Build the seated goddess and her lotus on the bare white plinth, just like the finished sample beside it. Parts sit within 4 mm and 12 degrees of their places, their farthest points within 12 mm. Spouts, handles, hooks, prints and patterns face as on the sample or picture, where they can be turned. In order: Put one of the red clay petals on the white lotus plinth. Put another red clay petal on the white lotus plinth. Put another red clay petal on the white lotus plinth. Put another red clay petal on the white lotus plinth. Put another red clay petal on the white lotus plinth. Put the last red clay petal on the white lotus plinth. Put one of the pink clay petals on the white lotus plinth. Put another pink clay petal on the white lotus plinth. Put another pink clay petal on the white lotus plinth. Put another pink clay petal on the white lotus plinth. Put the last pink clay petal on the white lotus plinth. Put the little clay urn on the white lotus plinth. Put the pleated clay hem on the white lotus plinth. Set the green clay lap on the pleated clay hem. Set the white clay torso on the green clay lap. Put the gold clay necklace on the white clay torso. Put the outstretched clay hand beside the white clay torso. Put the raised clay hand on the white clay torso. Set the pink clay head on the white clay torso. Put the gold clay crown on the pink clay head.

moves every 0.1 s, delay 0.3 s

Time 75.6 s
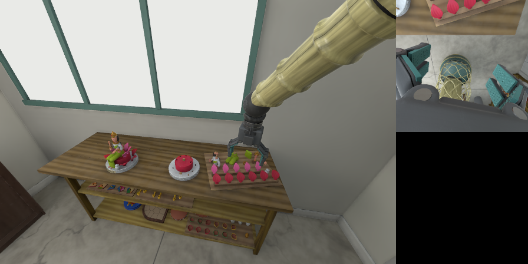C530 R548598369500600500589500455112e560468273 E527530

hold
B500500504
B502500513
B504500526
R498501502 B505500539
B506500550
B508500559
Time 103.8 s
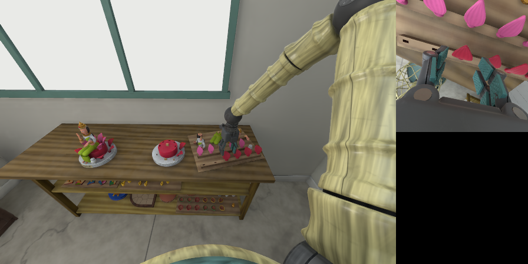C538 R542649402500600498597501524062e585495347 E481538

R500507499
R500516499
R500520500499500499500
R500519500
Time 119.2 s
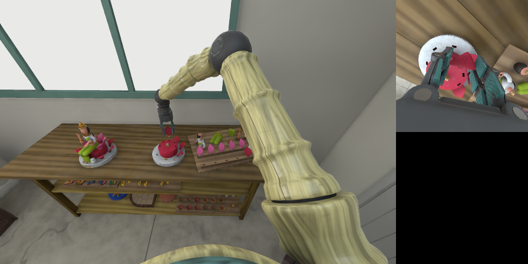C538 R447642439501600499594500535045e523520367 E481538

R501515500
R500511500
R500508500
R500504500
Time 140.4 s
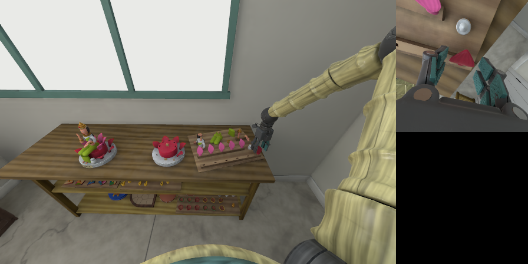C538 R595658416501600497597500524062e617510341 E481538

hold
R499499499500500500473
hold
hold
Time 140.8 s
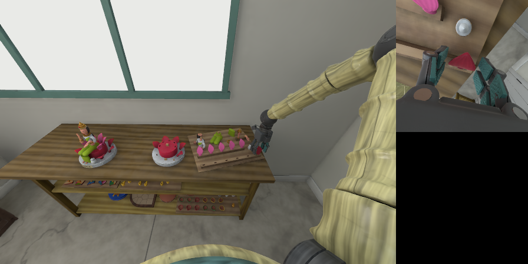C538 R594660416500600497597500524062e617511343 E481538

hold
hold
hold
R500498500e505502497
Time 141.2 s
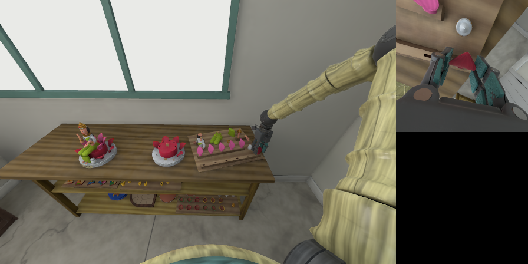C538 R594660416500600497597500524045e617511343 E481538

R500496500e505500496
R500493500
R499491500
R499490500
R499491500
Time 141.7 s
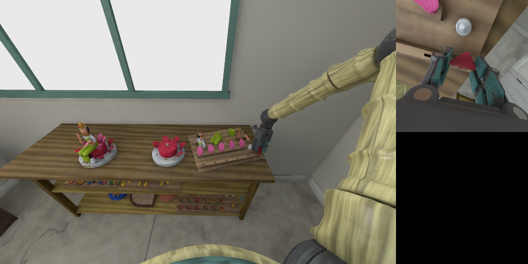C538 R594659416500600497597500524045e618512342 E481538

R499494499
hold
R500499500
hold
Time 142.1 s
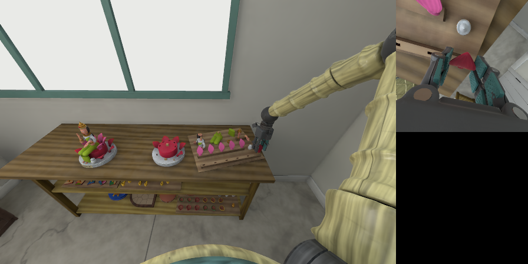C538 R594656416500600497597500524045e618510341 E481538

hold
hold
R491491499500498500500
R481484499500495500500
R466483498500490500500
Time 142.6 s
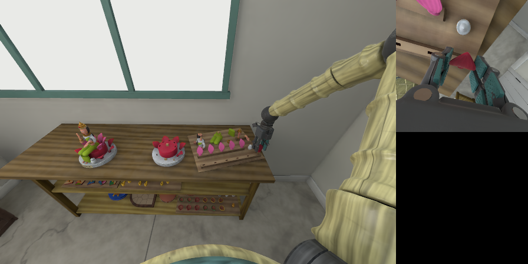C538 R594655416500600497597500524045e618509340 E481538

R452488498500485500500e483492506
R442492498500482500500e478494510
R438493498501481501500e474494512
R437493497501481501500e473495512
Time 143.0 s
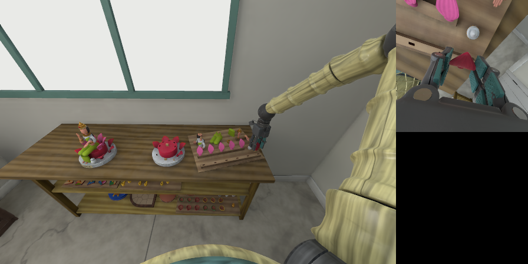C538 R586651416500600497595500531045e614506340 E481538

R436492497500481501500e472497514
R435492498500481501500e472499514
R436493498500481501500e471500514
R437494497500481501500e470501513
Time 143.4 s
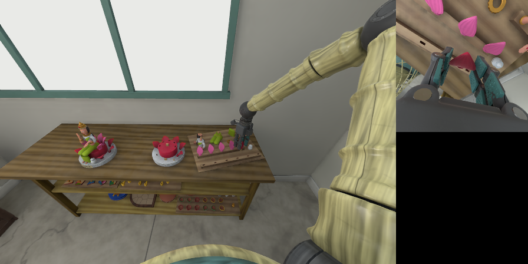C538 R557647414502600498580500560045e599502347 E481538

R437493497500481501500e469502513
R437493498500481501500e469503513
R436493498500480501500e468504514
R436493498500480501500e467505513
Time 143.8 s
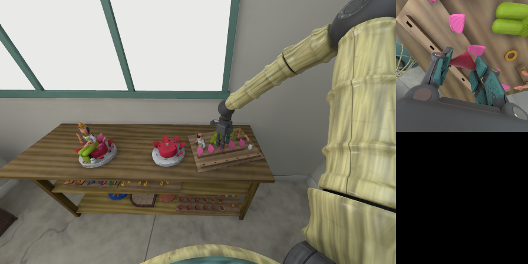C538 R532645413502600499563500578045e588502351 E481538

R436494498501481502500e466507512
R436495498501481502500e465509512
R436496498500481501500e464511513
R436496498500481501500e463513513
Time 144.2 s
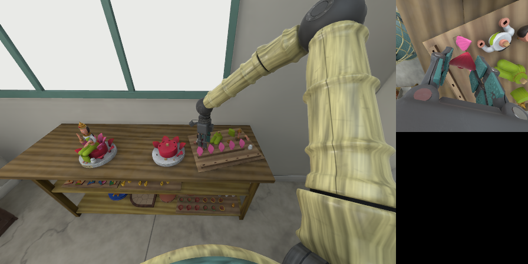C538 R501642412502600499533500594045e570504358 E481538

R437498498500481501500e462514511
R436498498500480501500e460515510
R436498498500480501500e460517509
R437499498501481501500e460518508
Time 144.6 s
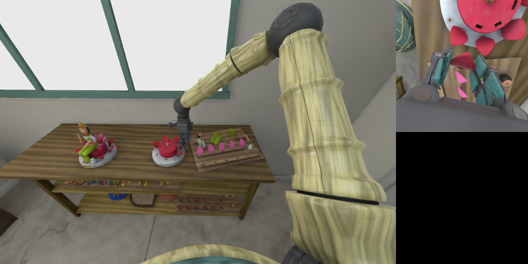C538 R477640411501600499508501600045e557508363 E481538

R439501498501482501500e459520507
R447508499500484501500e463522507
R458517499500487501500e468524507
R475523499500492501500e478521506
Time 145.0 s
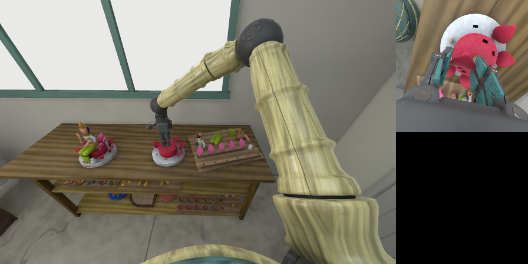C538 R448640410501600499478501598045e539515367 E481538

R490524500501497501500e488516505
R498520500
R501516500
R500511500500500500500
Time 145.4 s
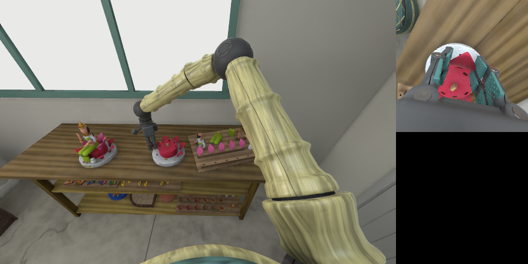C538 R430647409500600499459501591045e524527370 E481538

R500508500
R501504500
hold
hold
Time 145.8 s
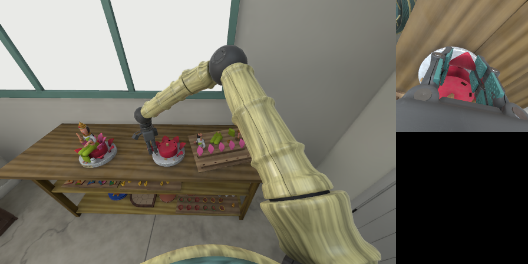C538 R429653409500600500459500591045e522529371 E481538

hold
hold
hold
R500500500
hold
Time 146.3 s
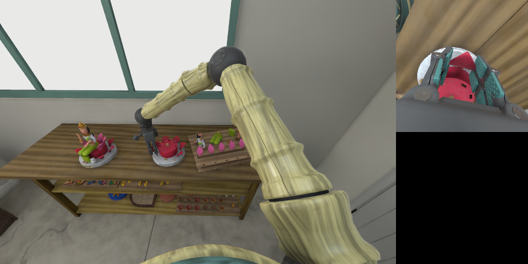C538 R429655409500600500459500591045e522530371 E481538

hold
R501501500
R503503500
R504504500499500500500
R503504500
R502505501
R501505500
R500505500
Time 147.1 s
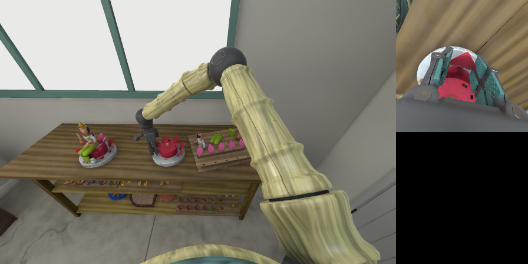C538 R430656409500600499459501591045e523531372 E481538

R500505500
R500507500
R500508500
R500509500
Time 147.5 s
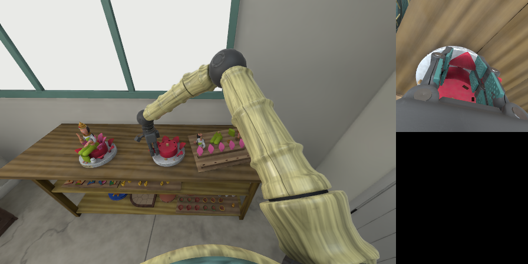C538 R431658410500600499459501591045e523532372 E481538

R500510500
R500510500
R500510500
R500510500
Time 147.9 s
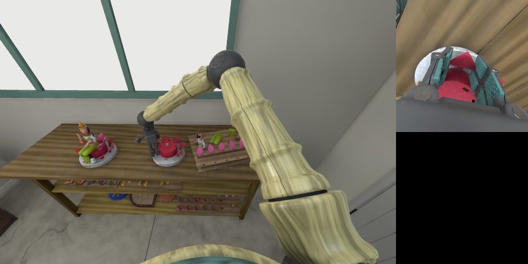C538 R431660410500600499459501591045e522533373 E481538

R500511500
R500501501
hold
R500501500
